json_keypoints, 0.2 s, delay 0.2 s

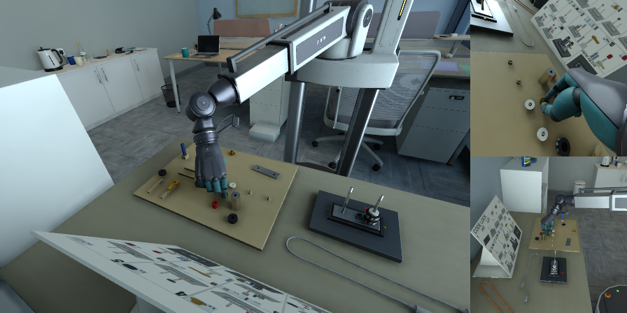R 724 -156 26, -5 7 -100, 81 58 0, 0, tips 16 40 121, 16 63 122, 6 35 82, -8 30 73, -17 31 63. Base. Camera 1068 87 443, -70 -40 -59, -46 89 -6
{"arm": {"points": [729.8, -164.6, 145.1, 715.9, -162.3, 25.6, 732.1, -150.6, 25.6], "thumb": [15.6, 39.8, 121.5], "index": [15.9, 62.9, 122.3], "middle": [6.2, 34.5, 82.5], "ring": [-8.4, 29.8, 72.8], "little": [-16.5, 31.0, 63.4]}, "base": [0.0, 0.0, 0.000]}

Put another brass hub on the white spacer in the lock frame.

{"arm": {"points": [730.4, -164.1, 154.2, 716.3, -161.9, 34.6, 732.8, -150.1, 34.6], "thumb": [16.2, 46.5, 118.8], "index": [16.8, 57.3, 121.3], "middle": [7.2, 32.9, 76.9], "ring": [-8.3, 28.2, 66.8], "little": [-16.5, 31.3, 59.2]}}
